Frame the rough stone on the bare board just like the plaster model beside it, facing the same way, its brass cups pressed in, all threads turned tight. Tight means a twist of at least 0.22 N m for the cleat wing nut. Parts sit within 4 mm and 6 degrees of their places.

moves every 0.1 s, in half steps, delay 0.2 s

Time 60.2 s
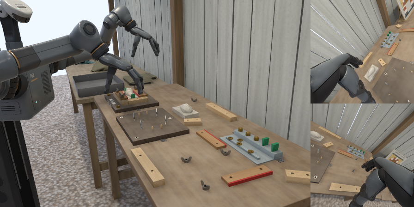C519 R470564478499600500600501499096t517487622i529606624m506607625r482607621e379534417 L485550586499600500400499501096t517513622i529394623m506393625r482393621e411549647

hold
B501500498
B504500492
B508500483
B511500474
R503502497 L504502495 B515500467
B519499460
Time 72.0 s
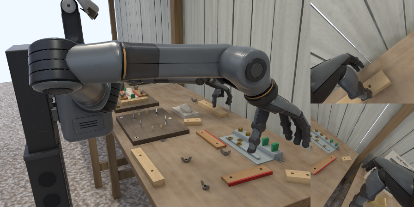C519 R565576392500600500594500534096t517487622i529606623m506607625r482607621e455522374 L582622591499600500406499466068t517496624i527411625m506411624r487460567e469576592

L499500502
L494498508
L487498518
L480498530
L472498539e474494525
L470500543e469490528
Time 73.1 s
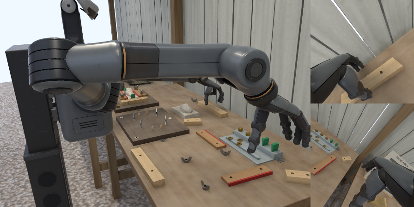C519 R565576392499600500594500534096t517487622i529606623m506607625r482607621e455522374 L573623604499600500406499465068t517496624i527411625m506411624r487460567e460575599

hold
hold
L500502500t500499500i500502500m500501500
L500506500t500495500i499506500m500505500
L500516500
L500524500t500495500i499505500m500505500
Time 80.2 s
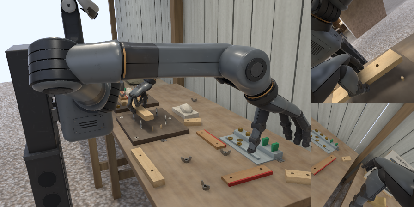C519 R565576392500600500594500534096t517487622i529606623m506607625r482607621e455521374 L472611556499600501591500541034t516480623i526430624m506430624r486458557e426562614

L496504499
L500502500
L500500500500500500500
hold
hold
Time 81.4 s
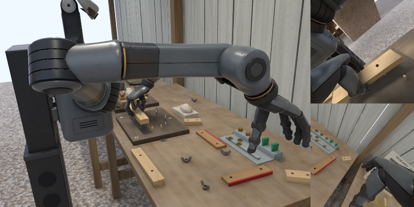C519 R565576392500600500594500534096t517487622i529606623m506607625r482607621e455521374 L471615555499600499594501535034t516480623i526430624m506430624r486458557e427564613

L500532500
L500532500
L500530500
L500524500
L497516500
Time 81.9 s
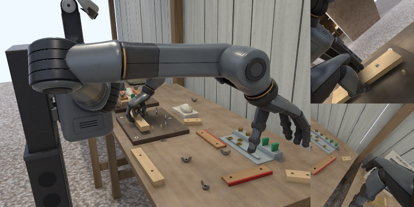C519 R565576392500600500594500534096t517487622i529606623m506607625r482607621e455521374 L471624555499600499594501535034t517480623i526430624m506430624r486458557e427569613

L497510500
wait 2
Lt503475494i499513497m500512496
Lt501492499i500504499m500504499
L500500500t500501500i500499500m500499500
Lt500501500i500499500
L500498500t500501500i500498500m500498500
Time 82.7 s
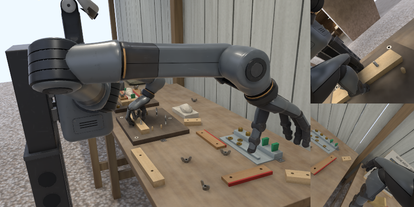C519 R565576392500600500594500534096t517487622i529606623m506607625r482607621e455521374 L471626555499600499594501535035t517482624i526430624m506430624r486458557e426570613

L500496500t500501500i500498500m500498500
L500488500t500504500i501495500m500494500r500501502
L500478500t500509499i501490500m500489500r500501505
L499468494t500512500i501485500m500485500r500502506
L502460486r500501506
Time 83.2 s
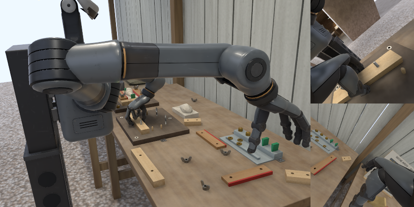C519 R565576392500600500594500534096t517487622i529606623m506607625r482607621e455521374 L471624555499600499594501535045t517485624i526425625m506424624r487458558e426568613

L504458470r500501505
L507460451t500501500r500500503
L511468431500498500500r500500502
L512478414
L514492402e587530468
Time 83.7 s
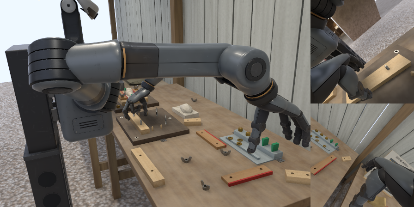C519 R565576392500600500594500534096t517487622i529606623m506607625r482607621e455521374 L472614547500600500593501536068t516496624i527411625m506411624r487460566e435569611

L515502401
L515510401
L515514398498498499500
L515516398
L515516398
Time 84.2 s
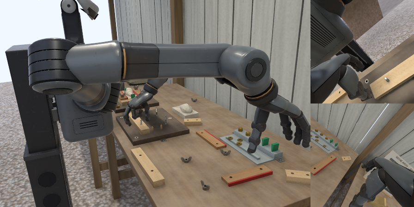C519 R565576392500600500594500534096t517487622i529606623m506607625r482607621e455522374 L476613520499600500593501536068t516496624i527411625m506411624r487460567e459578599

L515516401497498500500
L515516401
L515516398498498499500
L515516401
L515516403498498499500
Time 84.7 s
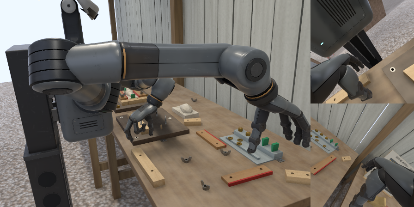C519 R565576392500600500594500534096t517487622i529606623m506607625r482607621e455522374 L480617492499600500593501537068t516496624i527411625m506411624r487460567e477583577

L516516409
L512514427
L508510447
L506506468
L504502485
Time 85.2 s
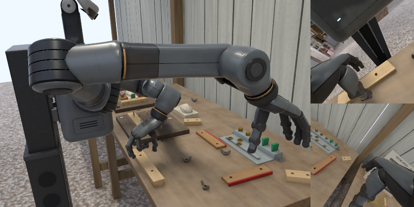C519 R565576392500600500594500534096t517487622i529606623m506607625r482607621e455522374 L483621469499600501593501538068t516496624i527411625m506411624r487460567e485584558

hold
hold
hold
L500504500t500495500i499505500m500505500
L499508502
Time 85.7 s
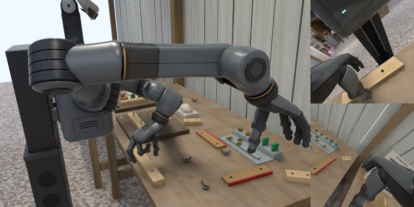C519 R565576392500600500594500534096t517487622i529606623m506607625r482607621e455522374 L484622466500600500592500538068t516496624i527411625m506411624r487460567e486584556

L499514502t500495500i499505500m500505500
L500522503498498499500t500495500i500505500m500505500
L502528501i500505500m500505500
L499530502t500496500i500505500m500505500
L500526500t500496500i500505500m500505500
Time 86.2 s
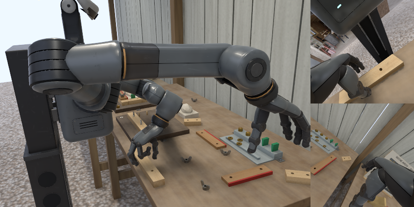C519 R565576392500600500594500534096t517487622i529606623m506607625r482607621e455522374 L484627466500600499592500539052t517488624i527419625m506419624r487460567e484586557

L500522500t500496500i500505500m500505500
L500512500t500496500i500505500m500504500
L500504500t500496500i500505500m500504500
Lt500496500i500505500m500504500
Lt500501500i500505500m500504500
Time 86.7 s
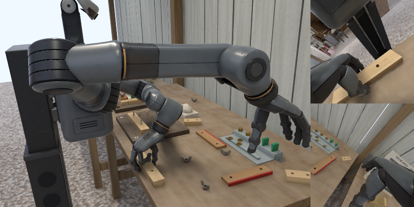C519 R565576392500600500594500534096t517487622i529606623m506607625r482607621e455522374 L484631466500600499592500539040t517483624i526427625m506426624r487460567e484588557

Lt500501500i500499500m500504500
Lt501493499i500503499m500502499
Lt502479496i499508498m500506498r500500498
Lt503468492i499514497m500511496r500500497
Lt503467490i499516496m500514495r500500497
Li499518495m500516495r500500497
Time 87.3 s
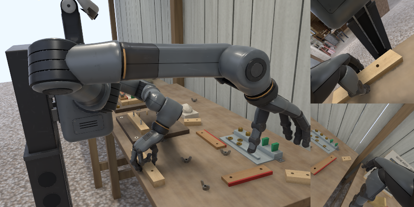C519 R565576392499600500594500534096t517487622i529606623m506607625r482607621e455522374 L484631466500600499592500539035t517481623i526429624m506429624r487460566e484588557

L500498500t503468490r500500497
L499494502r500500497
L499484507m500516494r500500497
L502472517
L506464536t504468490r500499497
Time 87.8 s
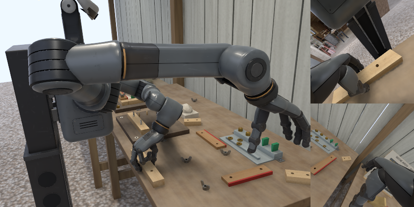C519 R565576392499600500594500534096t517487622i529606623m506607625r482607621e455522374 L484631466500600499592500539034t516480623i526430625m506429625r487460561e484587557

L511460559e495478550
L511458577500502500500
L512458588r500499499
L513462594
L514464595
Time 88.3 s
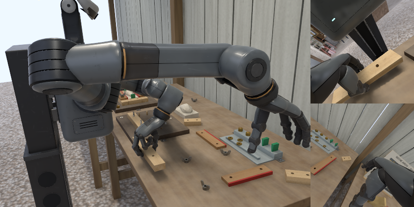C519 R565576392499600500594500534096t517487622i529606623m506607625r482607621e455522374 L486620481501600499592500538034t516480623i526430625m506429624r487459557e481583572

L514466595
L516468597502502501500e466458566
L516476597e465448564
L517484598e459456559
L515492601502502501500e454448558
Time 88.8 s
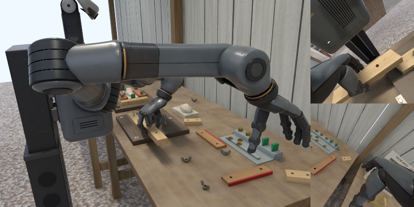C519 R565576392500600500594500534096t517487622i529606623m506607625r482607621e455521374 L491611507501600499593500538034t516480623i526430625m506429624r487458557e471574590

L515496601e452452551
L516498599e451464543
L516498602e451460537
L516498602e453462531
Re501504498 L516500599503502500500e460462524
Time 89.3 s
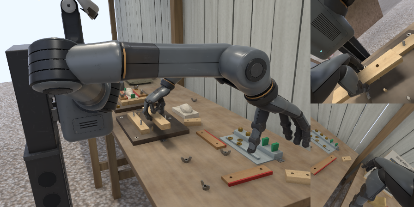C519 R565576392499600500594500534096t517487622i529606623m506607625r482607621e455521374 L495610535500600499593501537034t516480623i526430625m506429624r487458557e457562604

L515502598e464460522
L514500590e469470516
L511502571e478480511
L507506550e491482505
L505506528e499486502
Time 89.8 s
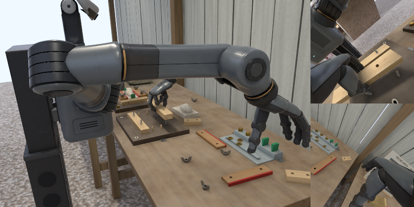C519 R566576392500600500594500534096t517487622i529606623m506607625r482607621e455522374 L499610561500600499593500536034t516480623i526430625m506429624r487458557e447554609

L504504508
L500502500
hold
hold
L500500500
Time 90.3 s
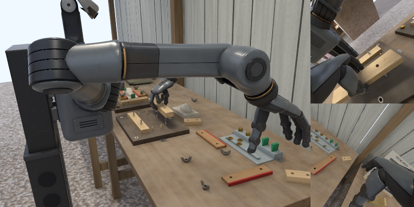C519 R565576392499600500594500534096t517487622i529606623m506607625r482607621e455521374 L500611566500600500593500536034t516480623i526430625m506429624r487458557e447552609

L502502501
L502506501499500502500t505468490r500499500
L502512501499498502500
L502520501
L500526500
L500530500
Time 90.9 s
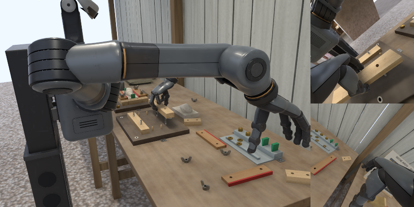C519 R565576392499600500594500534096t517487622i529606623m506607625r482607621e455521374 L500614567499600499593501537034t517480623i526430625m506429624r486457557e447554609

L500534500
L500534500
L502532501
L502526501
L500518500
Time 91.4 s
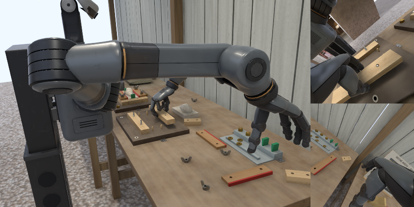C519 R565576392500600500594500534096t517487622i529606623m506607625r482607621e455521374 L500623567499600499593501537034t517480623i526430625m506429624r486457557e448558609

L500510500
L500506500
hold
hold
L502500501
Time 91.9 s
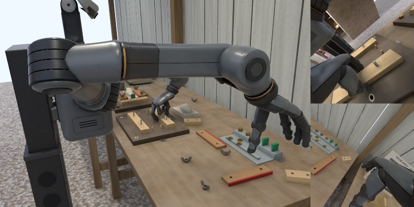C519 R565576392500600500594500534096t517487622i529606623m506607625r482607621e455521374 L500626566499600499593501537034t517480623i526430625m506429624r486457557e448559609

Rr500499500
Rr502480501
Rr504449488
Rr505439458
Rr503460449
Rr500486462
hold
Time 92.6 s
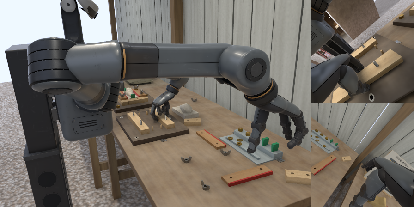C519 R565576392500600500594500534096t517487622i529606623m506607625r487545593e455521374 L500626567499600499593501537034t517480623i526430625m506429624r486457557e448559609

Rr500500495
Rt500503501i500498501m500497500 Lt503475494i499514497m500512496
R503502503500498500500t500508502i499492501m500492500 Lt501491499i500505499m500504499
R506504508500496500500t500512502i499489501m500488500 L500498500t500501500i500499500m500499500
R517512517500490500500t500510501i499488500m500488500 Lt500501500i500499500m500499500
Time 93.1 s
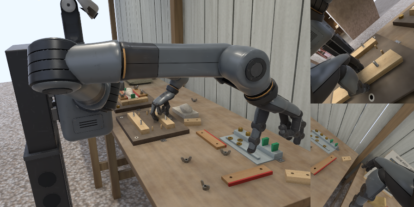C519 R565576392500600500594500535096t517489622i529604624m506605625r487540567e455522374 L500626567499600499593501537034t517480624i526429625m506429624r486457557e448559609

R528520529500484500500t500506500i500497500m500499500 Lt500501500i500498500m500498500
R541530542500476500500t500514501i500494501m500494500r500500498 Lt500502500i500498500m500498500
R553538552500470500500t500499500i500498500m500497500r500500499 L500496500t500505500i501495500m500495500r500501501
R559546560500464500500t500501499i500497500m500495500 L500486500t500507500i501492500m500492500r500501505
R561552561500464500500t500513499i500494500m500493499 L500478500r500502506
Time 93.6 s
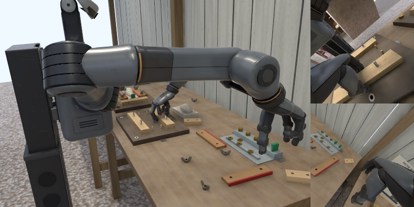C519 R573582400499600500587501549069t517506625i528591625m506592625r487540566e468525372 L500626567499600499593501537041t516483624i526426625m506426625r486457557e448559609

R560556563501464498500t502539494i499483499m500482497r500500497 L499470504500498500500t500502500r500502506
R558558561501464498500t500499500i500501500m500499500r500500501 L495462509500496500500r500501505e491474505
R557558560501466498500t500484500m500507501 L491458521500488500500i500499500
R556560557501468498500i501509500 L486460533500480500500r500500502
R555564556498468499500 L482462547499474502500
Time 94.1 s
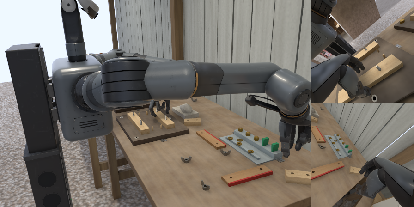C519 R590597417499600500565500576046t517520624i527583625m506582624r487540566e494535378 L500618568500600500592500539053t516489624i527419625m506418625r487460565e445554610

R554566558498468499500m500501500 L478464557499468502500
R550566555501470498500 L476464563500466500500
R548562548501472498500e570548569 L473466564500466500500
R539552538500478500500 L474464562500464500500
R528536529498484499500 L474464562500464500500
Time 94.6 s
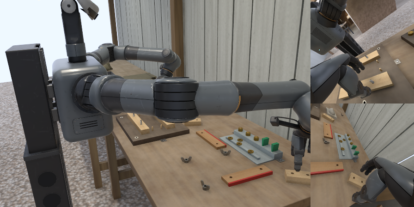C519 R605615432499600501539500592068t517504623i527589625m506589624r487540567e516549394 L494608583500600499577501564054t516489624i527418625m506418625r487460566e430546613

R516522516500490497500 L473464564500464500500
R506510508 L473464564500464500500
L473464561500464500500
R501500498500500500500 L474464562502464501500
L474464562500464503500
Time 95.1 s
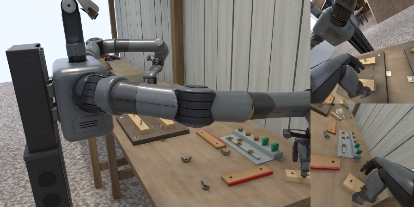C519 R610623438499600500529500596068t517504623i527589625m506589624r487540567e522554402 L487598600500600499551500586054t516489624i527418625m506418625r487460566e415539612

R500500500 L476464563499464502500
L476466563500464500500
L473466564500466500500
L473466564500466500500
L474468562502464501500
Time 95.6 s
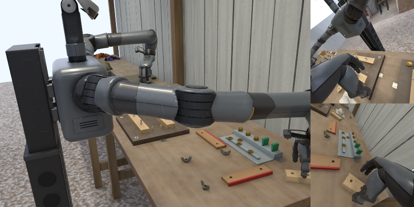C519 R610623437499600501529500596068t517504623i527589625m506589624r487540567e522554402 L480588617500600499518501598054t516489624i527418625m506418625r487460566e407534610

L476470560502464501500
L476472563500464500500
L476476560500466500500
L477478556502468501500
L482482547502474501500
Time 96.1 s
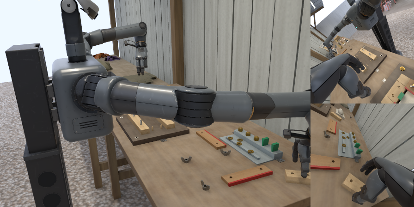C519 R610623437499600501529500596068t517504623i527589625m506589624r487540567e522554402 L473580635500600499484501599054t516489624i527418625m506418625r487460566e403532608

L486488533500482500500
L492492519500488500500
L497496510
hold
hold
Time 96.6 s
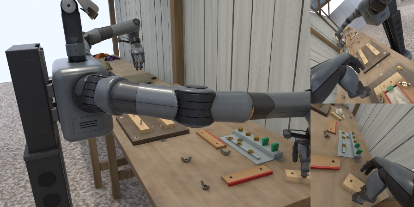C519 R610623437499600500529500596068t517504623i527589625m506589624r487540567e522554402 L469576645499600499465500594054t516489624i527418625m506418625r487460566e403532608

hold
R500502500t500506500i500496500m500495500
R500506500
R499514502t500506500i500496500m500495500
R499522502498500499500t500505500i500496500m500495500
R499528502t500504500i500496500m500495500
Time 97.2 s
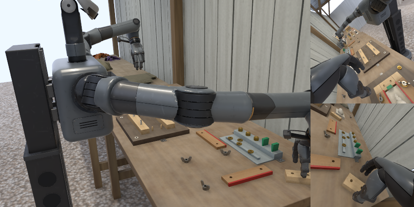C519 R610624437499600500529500596059t517509623i527585625m506585624r487540567e522555402 L469576645499600500466500594054t516489624i527418625m506418625r487460566e403532608

R499530502t500504500i500496500m500495500
R500526500t500504500i500495500m500495500 L500500500500498500500
R500520500t500504500i500495500m500495500
R500510500t500504500i500495500m500495500
R500504500t500504500i499494500m500495500
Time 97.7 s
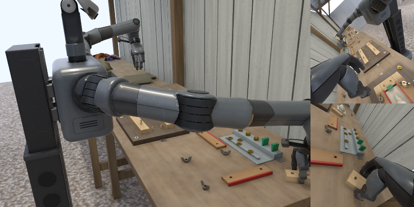C519 R610631438500600500529500596046t517515624i526579625m506577625r487540567e523558403 L469576645499600500465500594054t516489624i527418625m506418625r487460566e403532608

Rt500504500i499494500m500495500
Rt499500500i499494500m500495500
Ri500498500m500499500
Rt501513498i500494498m500495498r500500498
Rt502527494i499489497m500490496r500500497
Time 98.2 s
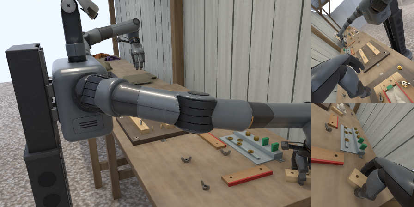C519 R610632438500600500529500596037t517517624i526571625m506571625r487540567e523559403 L469576645499600500465500594054t516489624i527418625m506418625r487460566e403532608

Rt503534490i499485496m500486495r500500497
Ri499485496m500486495r500500497
Rt504533490i499483496m500484495r500500497
R500498500r500500497
R499494502m500484494r500500497
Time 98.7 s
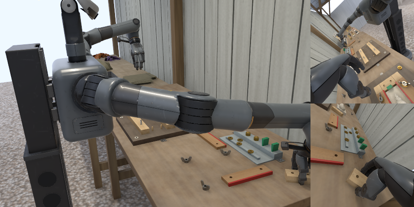C519 R610632438500600500529500596034t516520623i526571625m506571624r487540562e523559403 L469576645499600500465500594054t516489624i527418625m506418625r487460566e403532608

R495482503
R487472510500498500500r500501497
R470466527500494500500
R453468541500492500500e480462468
R437476554500490500500r500501499
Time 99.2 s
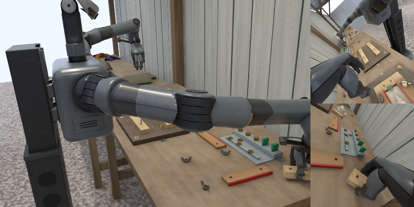C519 R607627441500600500527500596034t516520624i526570625m506571624r487541558e520555399 L469576645499600500465500594054t516489624i527418625m506418625r487460566e403532608

R425484562500488500500
R422490565500488500500
R422492568500486500500
R422492568502486501500
R422492568502488501500e491482492
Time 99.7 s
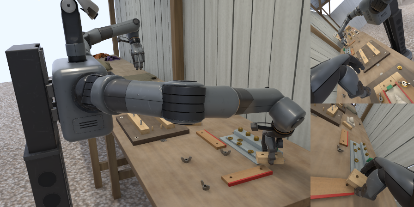C519 R587623458501600499516501599034t516520624i526570625m506571624r487542557e514547391 L469576645499600500465500594054t516489624i527418625m506418625r487460566e403532608

R422490568499488502500
R421490570500486500500
R422492565502486501500
R421492567502486501500t505533489r500501499
R422492568500488500500
